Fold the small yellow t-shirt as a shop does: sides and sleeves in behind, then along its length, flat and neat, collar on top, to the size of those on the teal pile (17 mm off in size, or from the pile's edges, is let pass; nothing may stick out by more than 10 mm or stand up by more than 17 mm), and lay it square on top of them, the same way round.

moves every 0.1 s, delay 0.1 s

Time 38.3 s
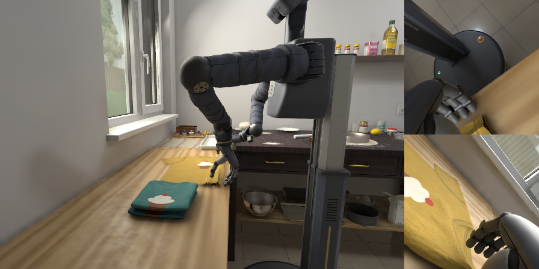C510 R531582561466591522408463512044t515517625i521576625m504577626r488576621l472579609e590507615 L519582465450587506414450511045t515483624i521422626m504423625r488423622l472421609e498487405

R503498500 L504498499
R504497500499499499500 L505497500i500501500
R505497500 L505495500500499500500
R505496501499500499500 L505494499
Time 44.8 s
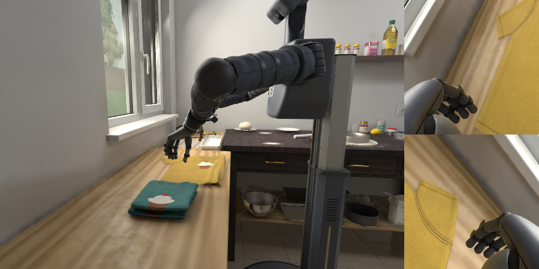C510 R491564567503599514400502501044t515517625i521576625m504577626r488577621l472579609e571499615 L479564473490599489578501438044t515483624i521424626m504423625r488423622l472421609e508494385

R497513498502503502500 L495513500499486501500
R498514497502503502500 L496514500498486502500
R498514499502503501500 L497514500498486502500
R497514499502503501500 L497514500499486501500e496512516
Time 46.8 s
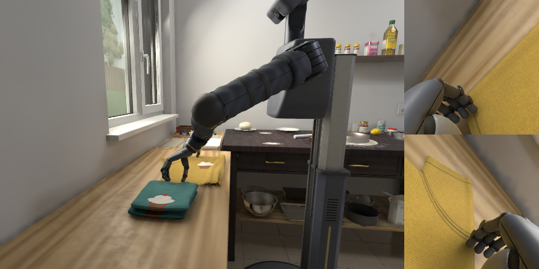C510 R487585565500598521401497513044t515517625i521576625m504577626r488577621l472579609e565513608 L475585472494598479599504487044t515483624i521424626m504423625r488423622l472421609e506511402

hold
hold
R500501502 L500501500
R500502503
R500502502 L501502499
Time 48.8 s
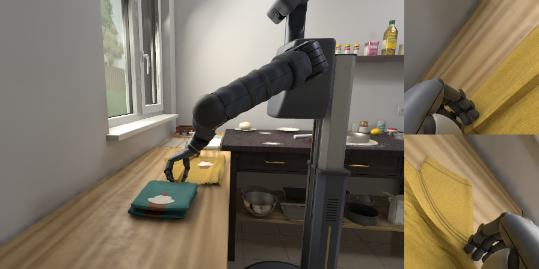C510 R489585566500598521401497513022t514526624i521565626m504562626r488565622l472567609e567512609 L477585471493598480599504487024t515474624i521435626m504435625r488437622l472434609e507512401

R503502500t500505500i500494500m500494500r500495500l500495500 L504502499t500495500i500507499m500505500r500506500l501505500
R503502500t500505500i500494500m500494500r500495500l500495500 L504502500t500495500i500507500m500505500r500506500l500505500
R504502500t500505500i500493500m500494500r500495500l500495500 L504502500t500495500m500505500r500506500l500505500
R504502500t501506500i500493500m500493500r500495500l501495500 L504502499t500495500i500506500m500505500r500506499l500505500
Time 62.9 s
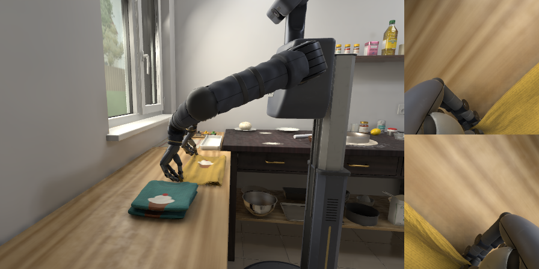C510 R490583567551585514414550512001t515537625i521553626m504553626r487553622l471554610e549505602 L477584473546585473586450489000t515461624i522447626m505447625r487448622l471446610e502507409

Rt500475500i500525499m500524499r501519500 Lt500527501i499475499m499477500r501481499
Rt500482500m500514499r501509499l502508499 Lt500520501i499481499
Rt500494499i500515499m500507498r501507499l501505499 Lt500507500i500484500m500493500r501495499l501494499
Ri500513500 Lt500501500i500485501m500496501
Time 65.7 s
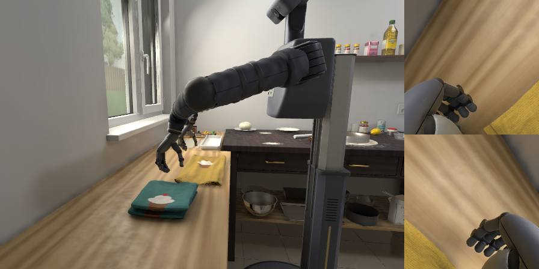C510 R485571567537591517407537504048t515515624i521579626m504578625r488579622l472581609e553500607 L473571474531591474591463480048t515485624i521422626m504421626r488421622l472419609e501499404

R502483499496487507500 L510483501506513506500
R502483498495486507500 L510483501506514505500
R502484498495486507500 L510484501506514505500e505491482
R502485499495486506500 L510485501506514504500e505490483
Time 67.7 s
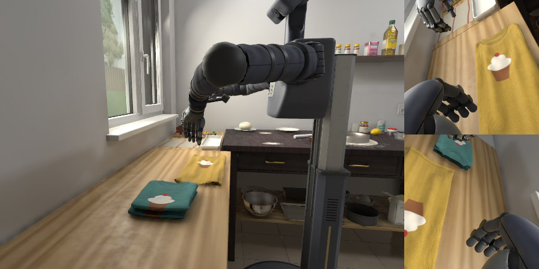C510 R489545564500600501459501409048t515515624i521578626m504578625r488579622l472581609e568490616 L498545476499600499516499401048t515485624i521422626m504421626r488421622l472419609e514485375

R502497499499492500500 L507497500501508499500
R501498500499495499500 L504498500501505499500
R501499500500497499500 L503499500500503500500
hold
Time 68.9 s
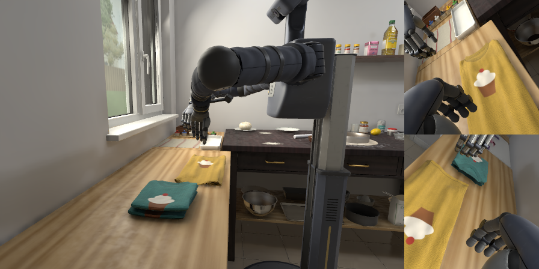C510 R490546555500600500473500404048t515515624i521578626m504578625r488579622l472581609e562493614 L505546484500600500501500400048t515485624i521422626m504421626r488421622l472419609e508488383

R499512475500496500500e486505493 L513512527500503500500e486508526
R500513475500496500500 L514513526501503500500e488509526
R499514476500497501500 L514514524501503500500
R499515477500497500500 L513515523500503500500
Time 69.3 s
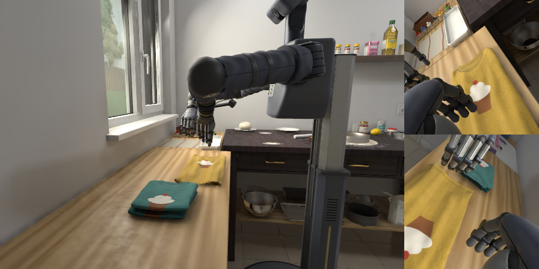C510 R489552545500600500478500402048t515515624i521578626m504578625r488579622l472581609e556496610 L511552496500600500496500400048t515485624i521422626m504421626r488421622l472419609e503492394

R499515478500497500500 L512516522500503500500
R500516480 L511517520500503500500
R500517481500498500500 L511517519
R499517482499498500500 L511517518500502500500
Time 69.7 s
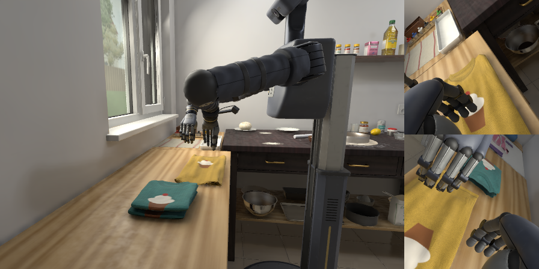C510 R488559535501600500482500402048t515515624i521578626m504578625r488579622l472581609e551501606 L516559505500600499491499400048t515485624i521422626m504421626r488421622l472419609e501498405

R499518483499498501500 L510517516
R500518484500498501500 L509518515501502500500
R500518486 L509519514
R500521486500499500500 L509521513501502500500
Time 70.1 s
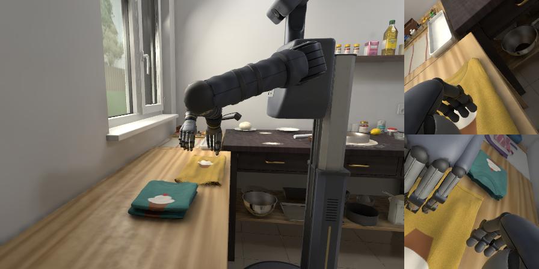C510 R488566528500600500485500401048t515515624i521578626m504578625r488579622l472581609e548505602 L520567512500600500489500401048t515485624i521422626m504421626r488421622l472419609e501505412

R500523487499498500500e493510490 L509523511
R500523490e495509491 L508523509
R500522492499499500500e497510492 L505522507
R500520496499500500500 L503520504
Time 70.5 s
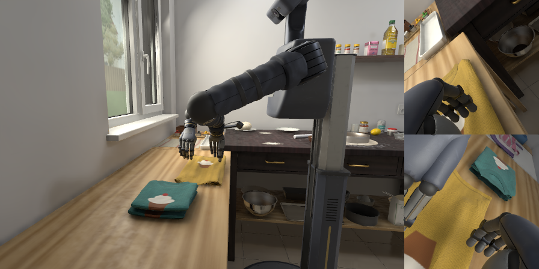C510 R488576523500600499487499401048t515515624i521578626m504578625r488579622l472581609e545510598 L524577517500600500487500401048t515485624i521422626m504421626r488421622l472419609e503512417

R500516498 L501517502
R500512499 L500512501
R500509500 L500509500
R500506500 L500505500
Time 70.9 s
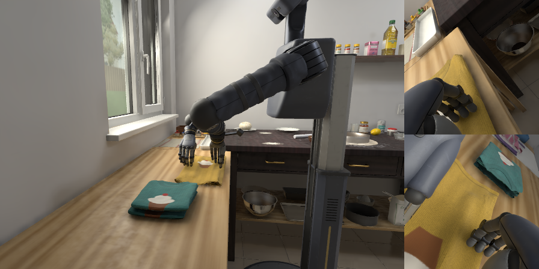C510 R488583522500600498487498401048t515515624i521578626m504578625r488579622l472581609e545513596 L524583518500600500488500401048t515485624i521422626m504421626r488421622l472419609e505515418

R500503499 L500503500
L500501500500501500500
R500500500
hold
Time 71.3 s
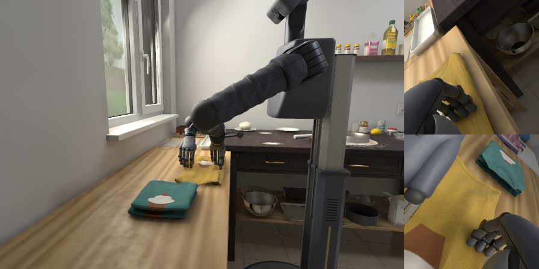C510 R488584522500600498487498401048t515515624i521578626m504578625r488579622l472581609e545513596 L524584518500600500487501401048t515485624i521422625m504421626r488421622l472419609e505515418

hold
R499501500 L500502499
R499502499501500500500
R499503499 L500503499
L500503499
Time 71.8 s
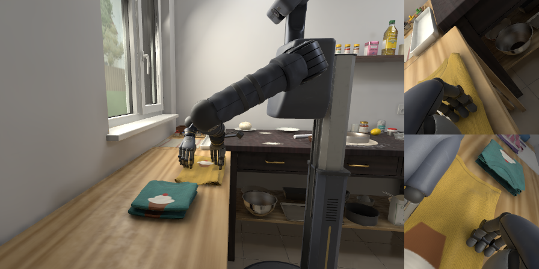C510 R488585522500600499487499401048t515515624i521578626m504578625r488579622l472581609e545513595 L524585518500600501487501401048t515485624i521422625m504421626r488421622l472419609e505515418

R500502500
Lm499501500
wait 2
Rt500505500i500495500m500495500r500495500l500495500 Lt500495500i500505500m500506500r500505500l500505500
hold
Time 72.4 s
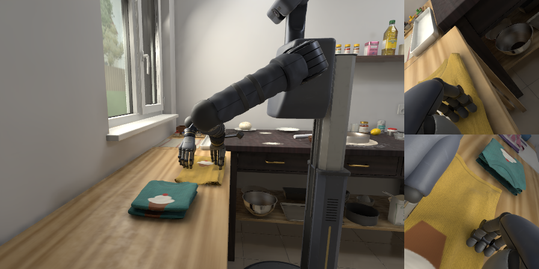C510 R488585522500600499487499401048t515515624i521578626m504578625r488579622l472581609e545513595 L524585518500600501486501401048t515485624i521422625m504422626r488421622l472419609e505515418

Ri500495500r500495500l500495500 Li500505500r500505500l500505500
Rt500504500i500494500m500495500r500495500l500495500 Lt500496500i500505500m500506500r500505500l500505500
Rt500504500i500494500r500495500l500495500 Lt500496500i500505500r500505500l500506500
Rt500504500i500494500m500496500r500495500l500495500 Lt500495500i500506500m500506500r500505500l500505500
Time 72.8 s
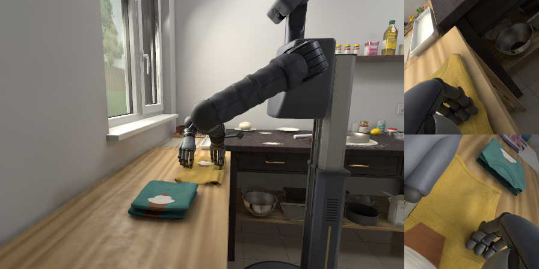C510 R487585522500600499487499401037t515519624i521572626m504572625r488572622l472573609e545513595 L524585517500600501487501401037t515481625i521429626m504429626r488429622l472426609e505515418

Rt500505500i500494500m500495500r500495500l500495500 Lt500495500i500506500m500506500r500505500l500505500
Rt500505500i500493500r500495500l500495500 Lt501495500i500506500m500506500r500505500l501505500
Rt500505500i500493499m500496500r500495500l500495500 Lt501494500i500506500m500506500r500505500l501505500
Rt500505500i500493499m500496500r500495500l500495500 Lt500494500i500506500m500506500r500505500l500505500
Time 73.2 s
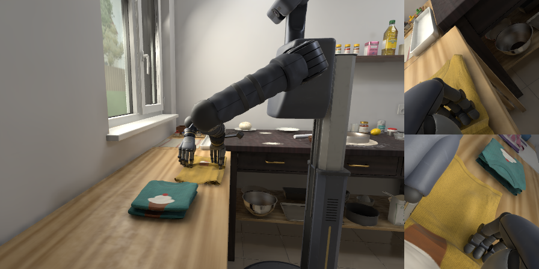C510 R487585522500600499487499401027t515523625i521565626m504566625r488565622l472567609e545513595 L524585517500600501487501401026t515476625i521436626m504435626r488435622l472433609e505515418

Rt500506500i500493500m500496501r500495500l501494500 Lt500494500i500506500m500506500r500505500l500505500
Rt500506500i500495500m500496500r500495500l501494500 Lt500493500i500506500m500506500r500505500l500505500
Rt500506500i500494500m500495500r500495500l500494500 Lt500493500i500506500m500506500r500505500l500505500
Rt500507500i500493500m500495500r500495500l500495500 Lt500493499i500507499m500506499r500505500l500505500
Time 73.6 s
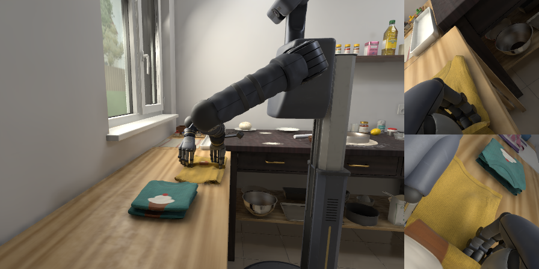C510 R487585522500600499487499401017t515528625i521558626m504561625r488559622l473560609e545513595 L524585517500600501487501401013t515471625i521442626m504442626r488441622l472439609e505515418

Rt500507499i500493499m500495500r500495500l500495500 Lt500492499i500507499m500506499r500505500l500505500
Rt500508499i500492499m500495500r500495500l500494500 Lt501492499i500507499m500506499r500505500l500505500
Rt500508499i500493498m500495500r500495500l500494500 Lt501497500i500507499m500506500r500505500l500505500
Rt500503499m500495500r500495500l500495500 Lt501497499i500507498m501507499r500505500l500505500
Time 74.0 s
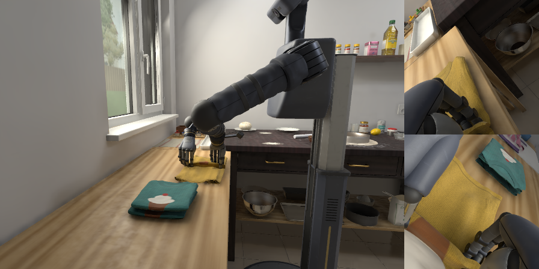C510 R487585522500600499487499401007t515532625i522552626m504555626r488553622l472553610e545513595 L524585518500600501487501401007t514468626i521447626m503446626r488447622l472446609e505515418

Ri499498499m500494499r500495500 Lt501488497i499507498m501504498r500506500l500505500
Rm500494499 Lt503472491i498513495m501507496
Rt500505499m500496499 Lt505460482i497519491m501510494
Rt501519495i499491497m500496498 Lt506457479i498523489m501511494
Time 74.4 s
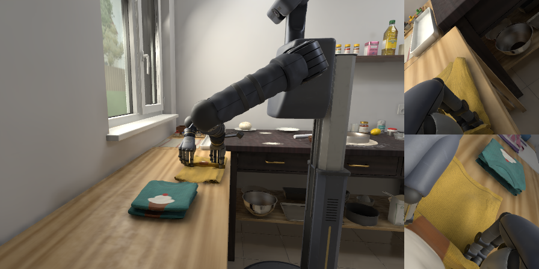C510 R487585522500600499487499401006t515530625i521552626m504551626r488548622l472549609e545513595 L524585517500600501487501401004t514468625i521449626m504448626r487452623l472451609e505515418

Rt503532487i498484493m501493495
Rt505541480i498478490m501490494 Lt506458479m500512493
Rt504540480m501489494
Ri494480490
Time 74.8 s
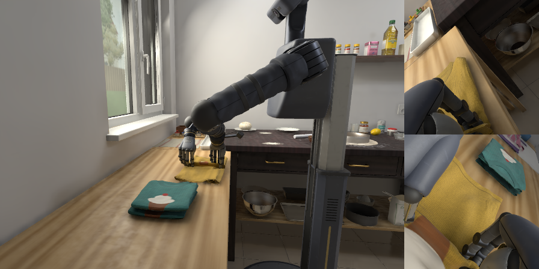C510 R487585522500600499487499401001t516535624i523551626m504551625r488547622l472549609e545513595 L524585517500600501487501401003t514467625i521449626m505448626r487452623l472451609e505515418

Rt505539480i496477488m502488494 Lt506458479
hold
hold
Ri496477489
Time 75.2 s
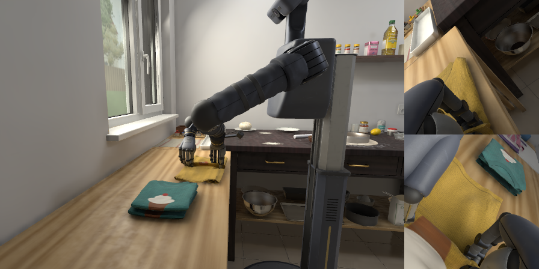C510 R487585522500600499487499401001t516535624i522551626m508552626r488547622l472549609e545513595 L524585517500600501486501401003t514466625i521449626m504448626r487452623l472451609e505515418

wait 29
R500501501 L500502501
R500500502 L500501502
R500497503 L500498503
R500493505 L501495504
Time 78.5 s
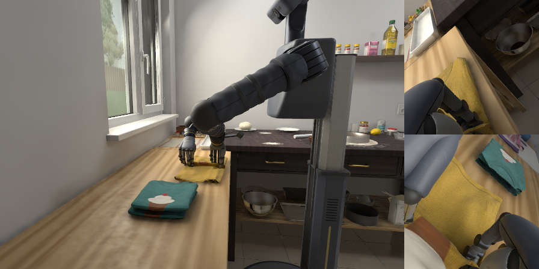C510 R488584522500600499487499401001t516535625i523551626m508552626r488547622l472549609e545513596 L524584518500600500487500401003t514466625i521449626m504448626r487452623l472451609e505515419

R500490506 L501491506e496494507
R501487507 L501487508
R501484509501500500500 L502484509
R501482511 L502482511499500500500
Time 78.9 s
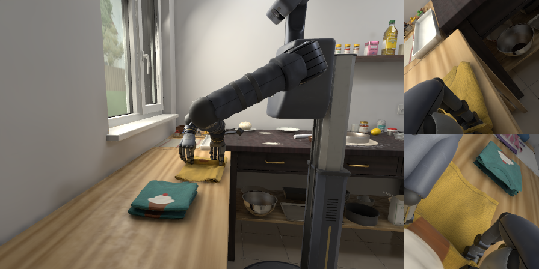C510 R488580525500600499487499401001t516535625i523551626m508552626r488547622l472549609e547510599 L525580521500600500487500401003t514466625i521449626m504448626r487452623l472451609e503513421

R501481512 L502480513
R502480515 L502479514
R502479516e507486511 L503479516
R501479516e507485511 L502479517
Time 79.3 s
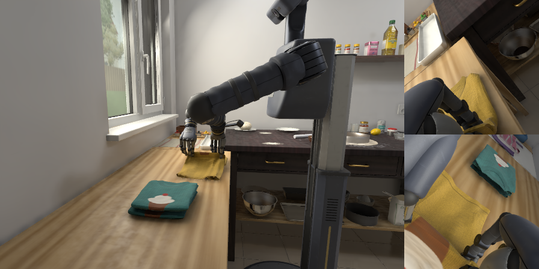C510 R488571531500600500487500401001t516535625i523551626m508552626r488547622l472549609e549505603 L525571526500600499487499401003t514466625i521449626m504448626r487452623l472451609e501509427

R501480516 L502480517
R501480517 L502479517
R502479517 L501479516
R502479516 L501479516
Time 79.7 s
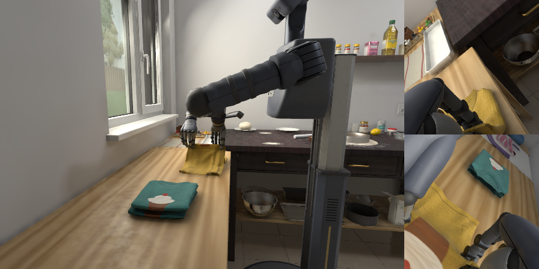C510 R489562538500600500487500401001t516535625i523551626m508552626r488547622l472549609e553500607 L526562534500600499487499401003t514466625i521449626m504448626r487452623l472451609e500505434

R501479515 L501479515
R501479514 L501479514
R500477513 L501478513
R500477512 L501477512
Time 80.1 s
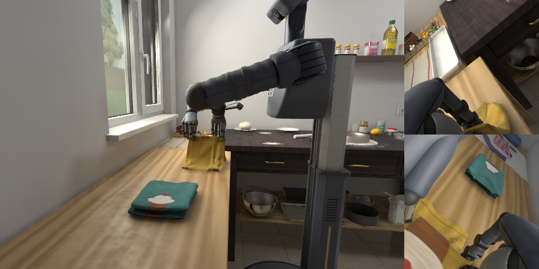C510 R490553545500600500486500401001t516535625i523551626m508552626r488547622l472549609e556496610 L527553540500600499487499401003t514466625i521449626m504448626r487452623l472451609e499500441

R500476512 L500476512
R499475511 L499476511e498483511
R498475510 L499474510
R497475509 L498475509
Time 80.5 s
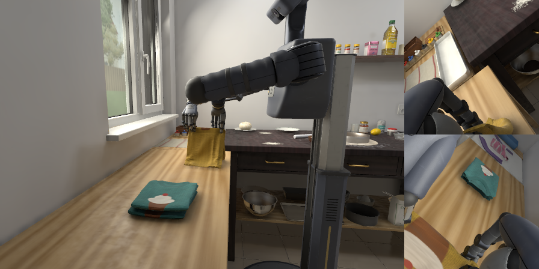C510 R489542550500600500487500401001t516535625i523551626m508552626r488547622l472549609e558492612 L527543545500600499487499401003t514466625i521449626m504448626r487452623l472451609e498493446

R497475506 L498475506
R497476503e496489500 L496475503
R496478499 L496477499
R495480496 L496480496
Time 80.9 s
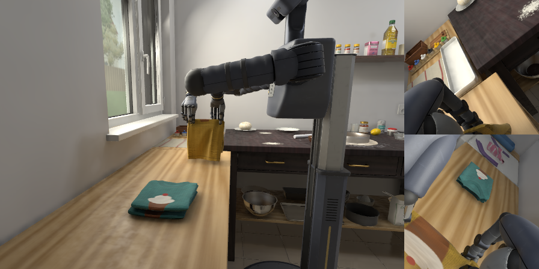C510 R488532552500600500487500401001t516535625i523551626m508552626r488547622l472549609e557488612 L525532548500600499487499401003t514466625i521449626m504448626r487452623l472451609e498488447

R495483494 L496483494e496482493
R496485494 L496485494e496475493
R496488495 L496488495
R497491496 L498491496
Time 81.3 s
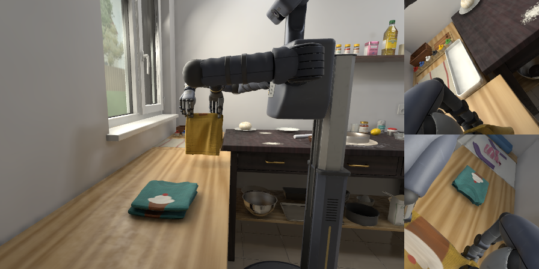C510 R486525550500600500487500401001t516535625i523551626m508552626r488547622l472549609e554487611 L523525545500600500487500401003t514466625i521449626m504448626r487452623l472451609e497480445

R499494497 L499495497
R499496498 L499497498
L499498499
hold
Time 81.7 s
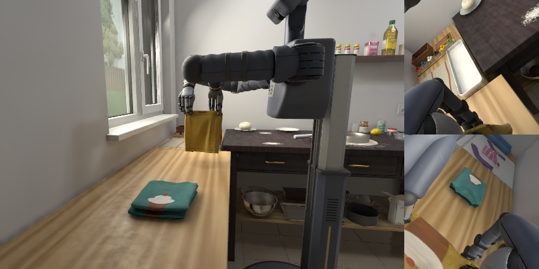C510 R485522549500600500487500401001t516535625i523551626m508552626r488547622l472549609e553486611 L523523544500600500487500401003t514466625i521449626m504448626r487452623l472451609e496480444

hold
hold
hold
hold
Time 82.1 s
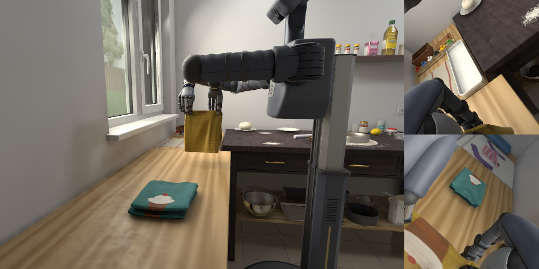C510 R485522549500600500487500401001t516535625i523551626m508552626r488547622l472549609e553486611 L523523544500600499487500401003t514466625i521449626m504448626r487452623l472451609e496479444

hold
hold
hold
hold
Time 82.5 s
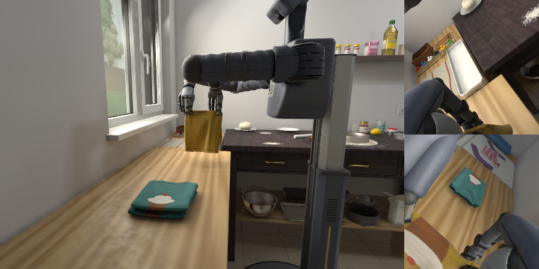C510 R485523549500600500487500401001t516535625i523551626m508552626r488547622l472549609e553486611 L523523544500600499487500401003t514466625i521449626m504448626r487452623l472451609e496480444

hold
hold
hold
hold
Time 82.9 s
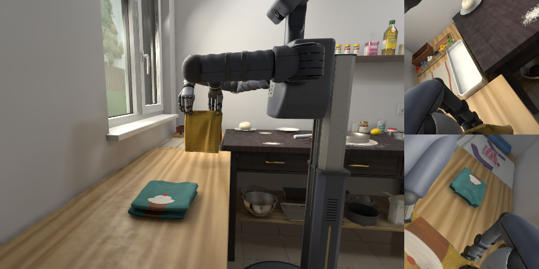C510 R485523549500600500487500401001t516535625i523551626m508552626r488547622l472549609e553486611 L523523544500600499487500401003t514466625i521449626m504448626r487452623l472451609e496480444

hold
hold
hold
hold
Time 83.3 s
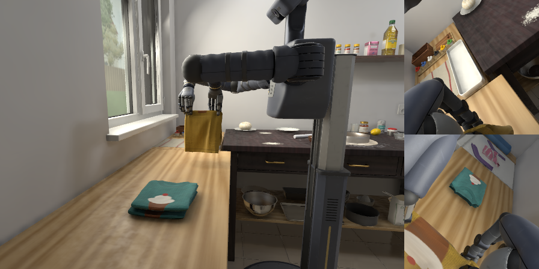C510 R485523549500600500487500401001t516535625i523551626m508552626r488547622l472549609e553486611 L523523544500600499487500401003t514466625i521449626m504448626r487452623l472451609e496480444

hold
hold
hold
hold
R501499500 L501500499
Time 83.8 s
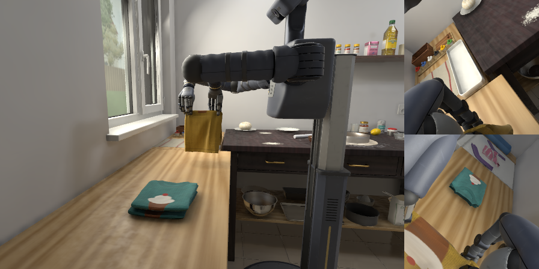C510 R485523549500600500487500401001t516535625i523551626m508552626r488547622l472549609e553486611 L523523544500600499487500401003t514466625i521449626m504448626r487452623l472451609e496480444

R502499501501501500500 L502500498501502500500
R503499502501504500500 L503499497502504500500
R505499503502506500500 L504498497502505500500
R507499505502507500500 L505498496502507500500
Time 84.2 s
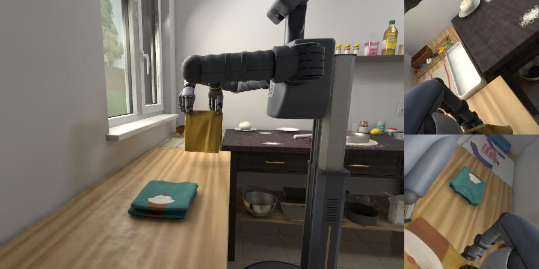C510 R486522549500600501483501402001t516535625i523551626m508552626r488547622l472549609e555486612 L523523543500600501483501401003t514466625i521449626m504448626r487452623l472451609e496481443

R509499506503509499500 L506499494503509499500
R511499508503511499500 L507499493503512499500
R512498509504513499500 L508498492504513499500
R513498509504514498500 L508498492504514498500
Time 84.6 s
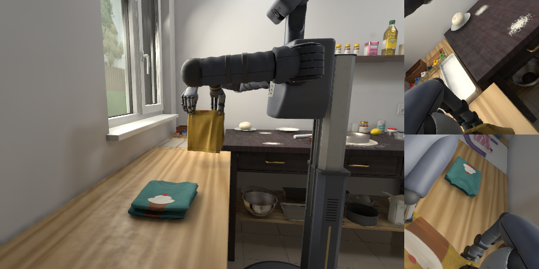C510 R490522553502600505469505405001t516535625i523551626m508552626r488547622l472549609e562484615 L526522541502600505468506405003t514466625i521448626m504448626r487452623l472451609e496484439

R514498509504514498500 L507498492504514498500
R514498509504514498500 L506498493503514498500
R514498509504513498500t505539480 L506498493503514498500
R515498509504513498500 L506499493503513498500
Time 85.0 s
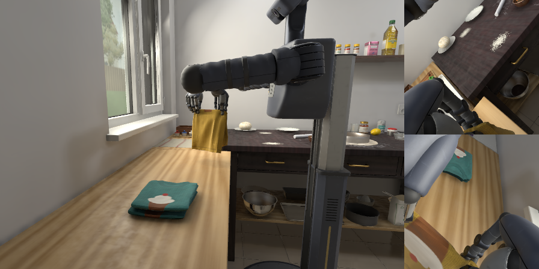C510 R497521557506599510450512414001t515535625i523551626m509552626r488547622l472549609e569482618 L529521538506599510450512414003t515466625i521448626m504448626r487452623l472451609e496490437

R515498508504513497500i496477489 L505499493503513497500
R514498507503512497500 L505498494503512497500e501506498
R512498506502511498500 L504498495503511498500e501505500
R509499505502508498500 L502499497502508499500
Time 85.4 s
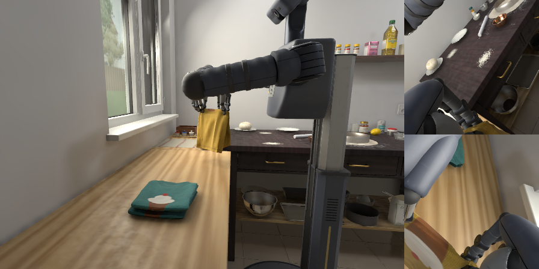C510 R503520560512598513435518426001t514535625i522550626m509551626r488547622l472549609e575480619 L531520536512598513435518426003t516465625i521447626m504447626r487452623l472451609e497493437

R507499504502506499500 L502500498501506499500
R505499502501504499500 L501499498501504499500
R503499501501503499500t506540480 L501500498500503499500
hold
